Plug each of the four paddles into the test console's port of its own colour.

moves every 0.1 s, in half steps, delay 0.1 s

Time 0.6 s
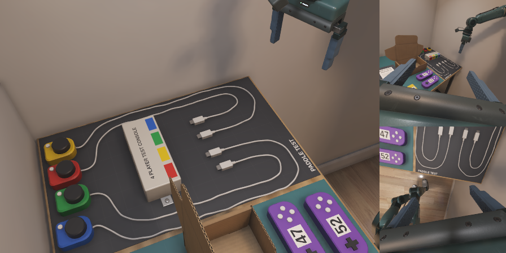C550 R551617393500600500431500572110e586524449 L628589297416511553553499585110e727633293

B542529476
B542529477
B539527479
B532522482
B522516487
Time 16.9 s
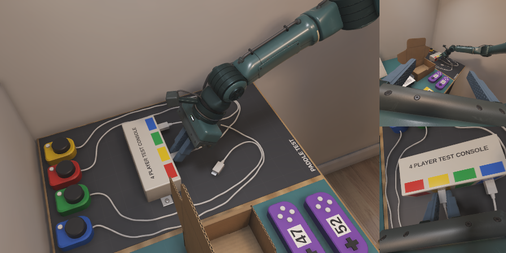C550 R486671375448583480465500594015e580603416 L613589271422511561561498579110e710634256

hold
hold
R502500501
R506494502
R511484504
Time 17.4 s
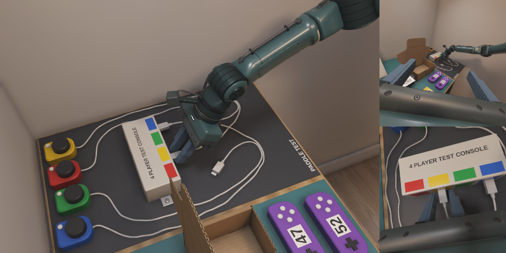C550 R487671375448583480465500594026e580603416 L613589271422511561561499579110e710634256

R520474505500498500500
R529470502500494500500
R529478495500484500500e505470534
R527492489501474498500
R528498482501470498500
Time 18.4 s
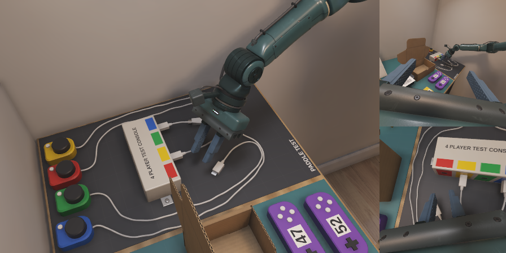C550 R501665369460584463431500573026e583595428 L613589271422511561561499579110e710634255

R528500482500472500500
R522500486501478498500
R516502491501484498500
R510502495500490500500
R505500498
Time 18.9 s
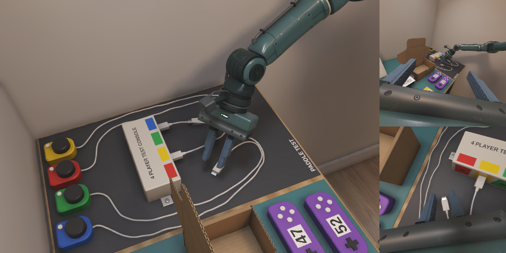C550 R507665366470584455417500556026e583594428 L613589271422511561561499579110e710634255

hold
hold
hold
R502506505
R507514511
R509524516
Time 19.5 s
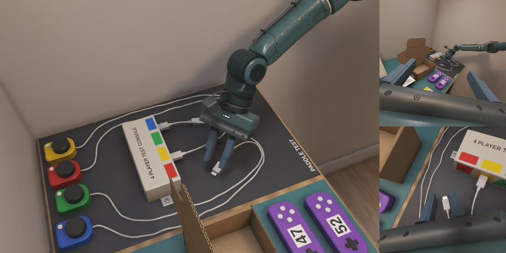C550 R508666366470584455417500556026e584594429 L613589271422511561561499579110e710634255

R512532519
R510534514
R506530508503500499500
R501524503
R500518500500500500500
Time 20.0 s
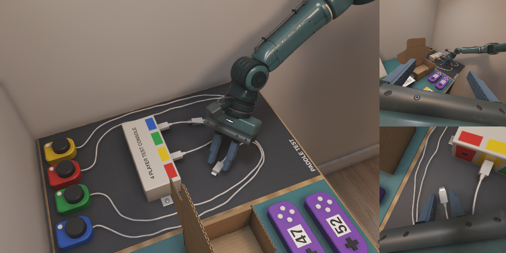C550 R510674370470585456417500555026e585597429 L613589271422511561561499579110e710634255

R500510500
hold
hold
R500500500500500500473
hold
hold
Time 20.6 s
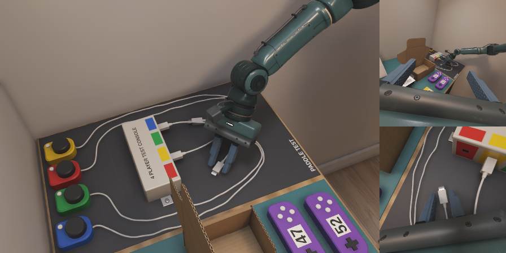C550 R510676370470584455417500555022e586599428 L613589271422511561561499579110e710634255

hold
hold
hold
R500494500
R498484499
R493470502500502500500
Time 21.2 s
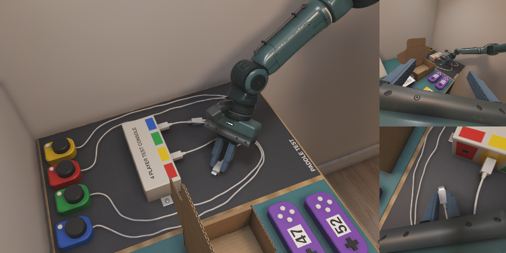C550 R510675370470584455417500556015e586598428 L613589271422511561561498579110e710634255

R485458507500506500500
R477462517500514500500
R469480527500526500500
R464494536500534500500
R463500540500536500500
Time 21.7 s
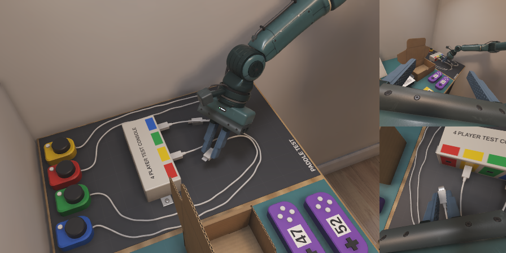C550 R504667374464584460426500567015e584593431 L613589271422511561561499579110e710634255

R463502540499536502500
R462502542499536502500
R465502539500536500500
R466502537502536501500
R467504528502530501500
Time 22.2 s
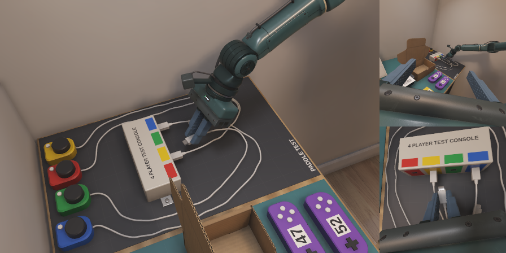C550 R494668385452584475453500588015e584594429 L613589271422511561561499579110e710634255

R468506518500518500500
R472512507500510500500
R477512498
R485510495
hold
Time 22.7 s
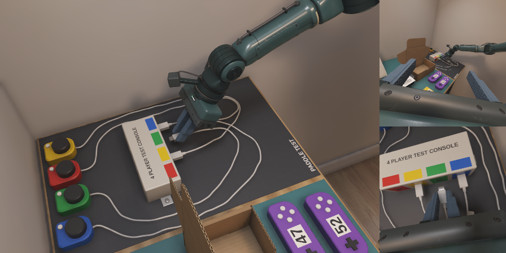C550 R487670389449584481465500594015e581599423 L613589271422511561561498579110e710634255

hold
R500500500
hold
R497500497
R493498495
R491498495499498497500
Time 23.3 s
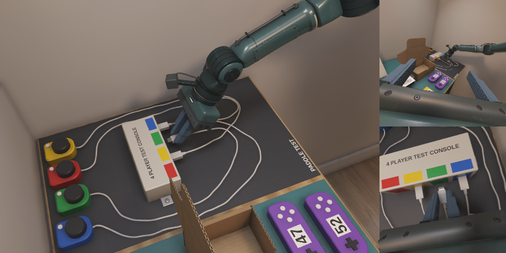C550 R486671388449584481465500594015e581600422 L613589271422511561561499579110e710634255

R491500495
R489500496500500500500
R487500495
R484500492
R480498491
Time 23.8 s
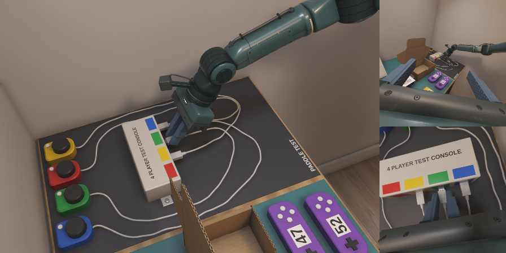C550 R483671387451585481465500594015e579601418 L613589271422511561561499579110e710634255

R478498490
R478500490
R481500493
hold
R487498495
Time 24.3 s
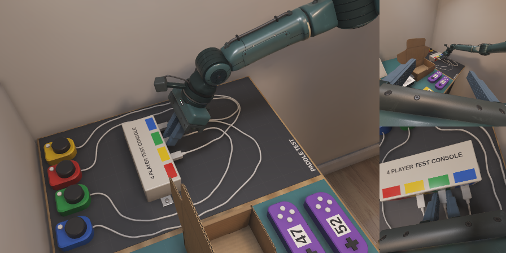C550 R482671386452586482465501594015e577602414 L614589271422511561561499579110e710634256

R494498498
R500498500
R502498501
R503498499
hold
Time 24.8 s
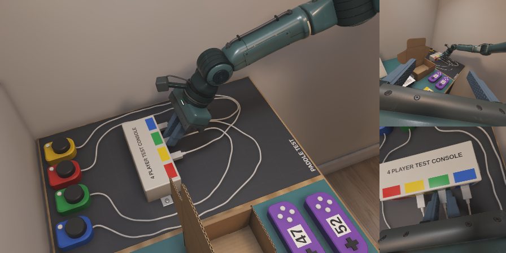C550 R482671386450585481465500594015e578601416 L613589271422511561561498579110e710634255

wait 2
R500498500500500500511
R498500499
hold
R502500501
R506492502
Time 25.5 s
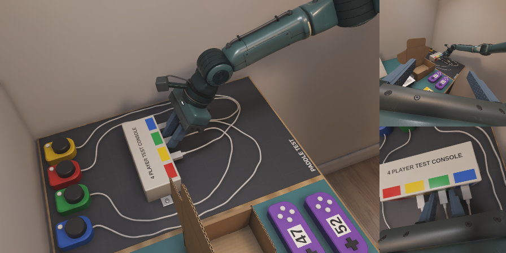C550 R482671386450585481465500594026e578602416 L613589271422511561561499579110e710634255

R511482506
R520474516500502500500
R527470526499506502500e515460554
R533480546499516502500
R537496562499526502500
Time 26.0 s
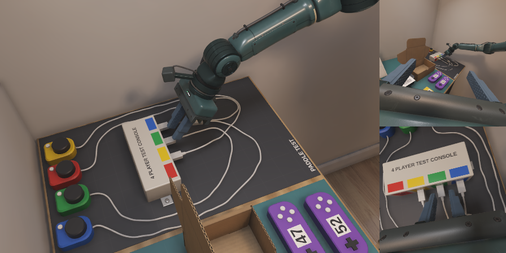C550 R486665389449584482467500594026e580596424 L613589271422511561561498579110e710634255

R534502561499526504500
R527504554499522504500
R518502538499516502500
R513502524499510502500
hold
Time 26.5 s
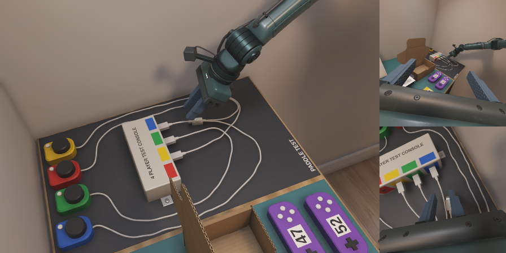C550 R494665404444583493487500599026e585586435 L613589271422511561561499579110e710634255

hold
R500500500
hold
R499500502500500500487
R492504506500502500500
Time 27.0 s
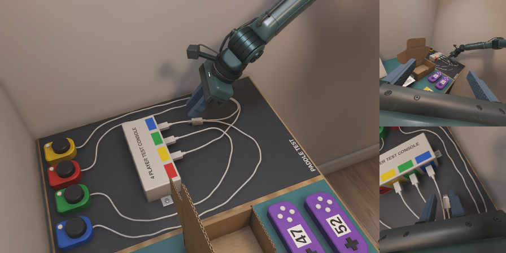C550 R495665405444582494489500599025e586584436 L613589271422511561561499579110e710634255

R482510509
R474522512501502498500
R472530513501504498500
R481536506
R494536500500500500513
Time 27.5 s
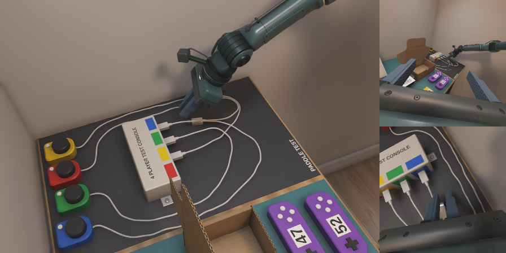C550 R489670408444583495491500600013e585592432 L613589271422511561561498579110e710634255

R500526494
R501512492
R501506490
R506504489
R515504493
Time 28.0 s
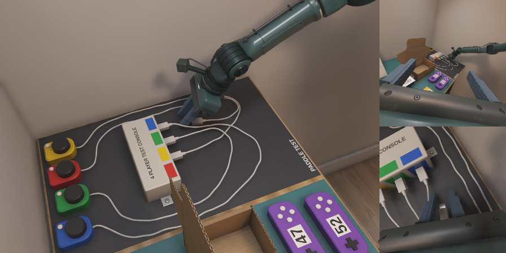C550 R489676406444583495491500600026e584597428 L613589271422511561561499579110e710634255

R524502498
R529500502
R531502502
R528502504
R523502502
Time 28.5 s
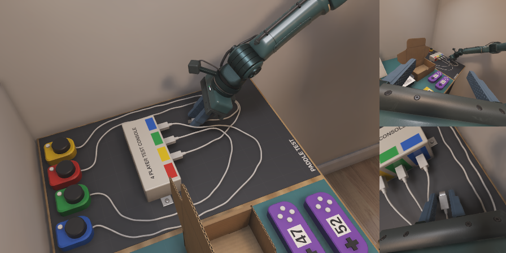C550 R496676406444583495491500600026e587594432 L613589271422511561561499579110e710634255

R512500502
R504500501
hold
R500500500500500500473
hold
hold
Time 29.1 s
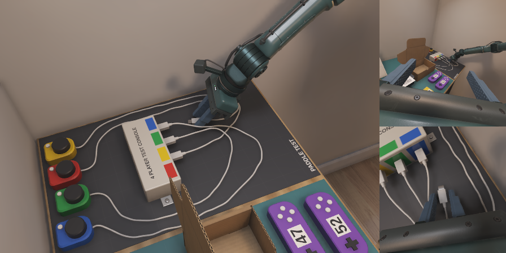C550 R499676406444583495491500600025e588592434 L613589271422511561561499579110e710634255

hold
hold
hold
R498488499
R497476497
R496460486500498500500
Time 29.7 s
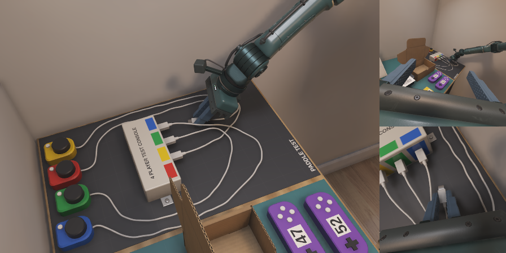C550 R498675406444583495491500600015e588591435 L613589271422511561561499579110e710634255

R498454470500494500500
R501468443500488500500
R505490415497484501500
R507500403499480502500
R507500403500480500500
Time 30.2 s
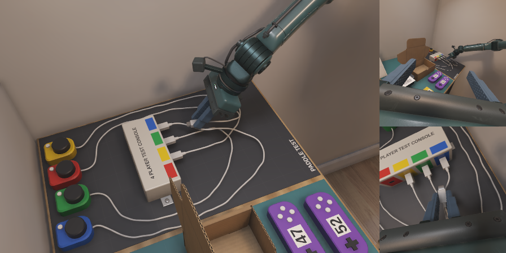C550 R498667393444583490483500599015e586589434 L613589271422511561561499579110e710634255

R508500405500480500500
R505502413499482502500
R497506431497486501500
R486510450498492499500
R480514472500496500500
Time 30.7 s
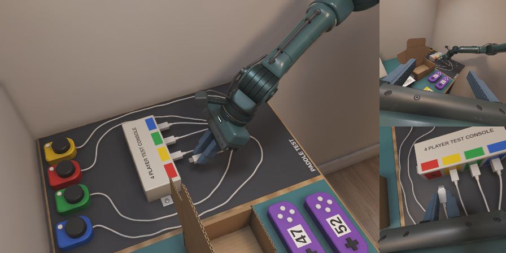C550 R499668370446582481467500594015e584600425 L613589271422511561561499579110e710634255

R481512489
R489506496
R496502499
hold
hold
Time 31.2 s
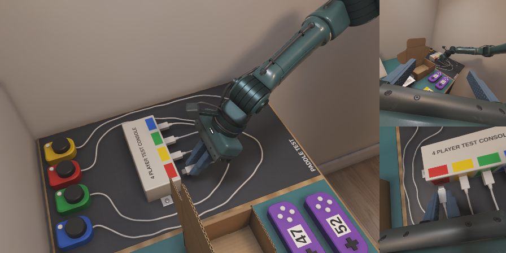C550 R495670366447582480465501594015e582603420 L613589271422511561561499579110e710634255

R496504501501502498500
R489506500
R488504498
R491500497502500501500
R489498496
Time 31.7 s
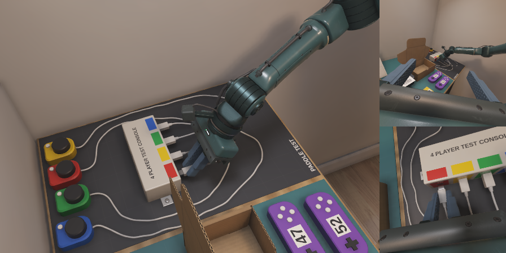C550 R493671366447583480466500594015e581604418 L613589271422511561561498579110e710634255

R485498495
R481500493
R475500491
R475502491
R475502493
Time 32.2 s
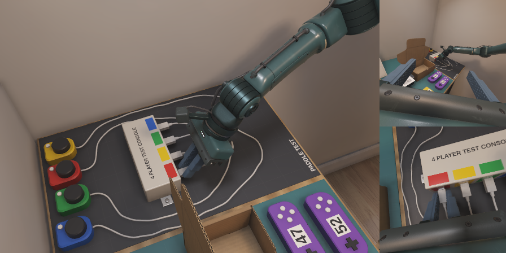C550 R491671364448584481466500594015e579605414 L614589271422511561561499579110e710634256

R480502495
hold
R488500498
R496500501
R499500502
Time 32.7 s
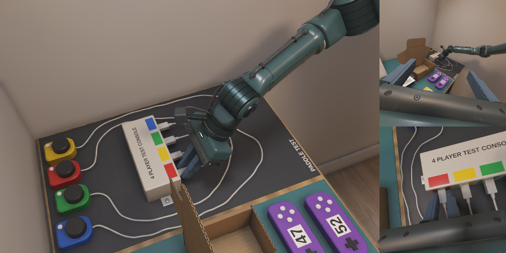C550 R491671364448583481466500594015e579605414 L613589271422511561561499579110e710634256

R501500503
hold
hold
hold
R502500501500500500511
hold
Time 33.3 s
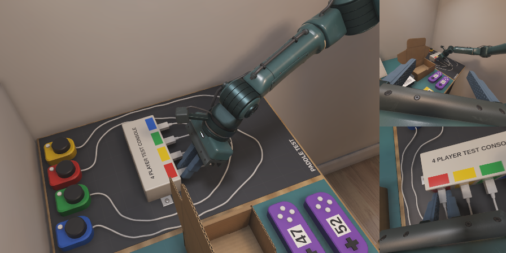C550 R491671364447583481466500594015e580605415 L613589271422511561561498579110e710634255

hold
hold
R498500499
hold
R504494501
R509486503
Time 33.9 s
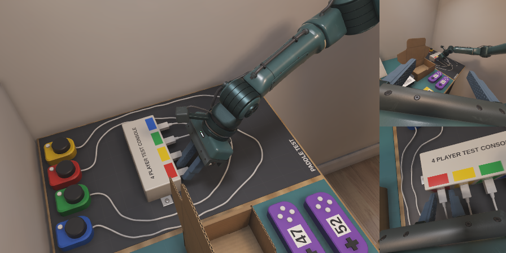C550 R491671365447583481466500594026e580605415 L613589271422511561561499579110e710634255

R518472509500500500523
R531458513
R546444520
R557434524e513422570
R561432526498502499500e511408565
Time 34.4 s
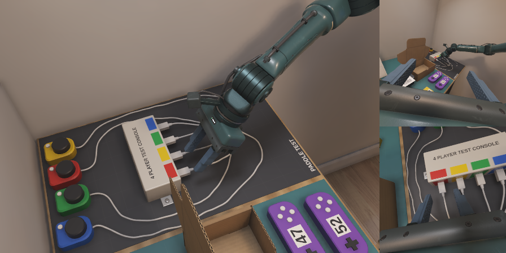C550 R498662367447583481465500594049e582598425 L613589271422511561561498579110e710634255

R557438524
R546452519
R529468513
R514484507
R506494502
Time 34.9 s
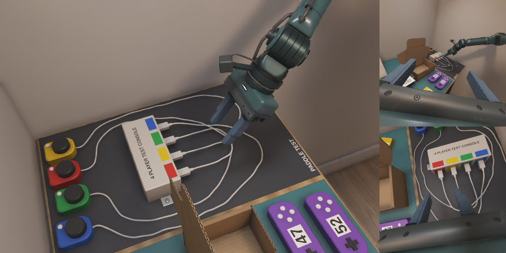C550 R511647372447582481466500594049e584575437 L613589271422511561561498579110e710633256

hold
hold
hold
hold
hold
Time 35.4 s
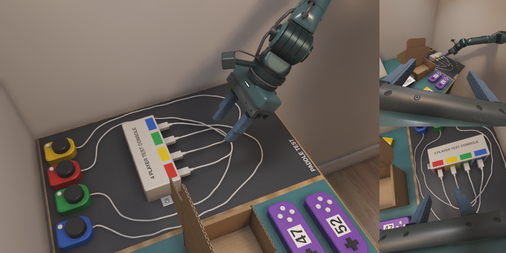C550 R512646372447582481466500594049e584573438 L613589271422511561561498579110e710633256

hold
hold
hold
hold
hold
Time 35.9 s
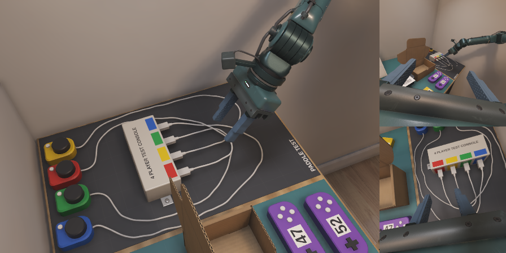C550 R512646372447582481466500594049e584573438 L613589271422511561561499579110e710633256

done
